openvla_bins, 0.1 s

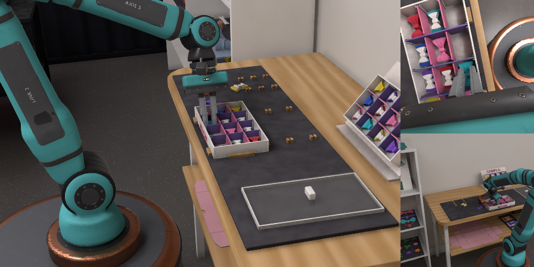R 25 -32 1450, 12 99 8, -98 13 -15, 12. Camera 658, -5 -89 -45

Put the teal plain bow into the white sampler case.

128 128 128 128 128 128 34
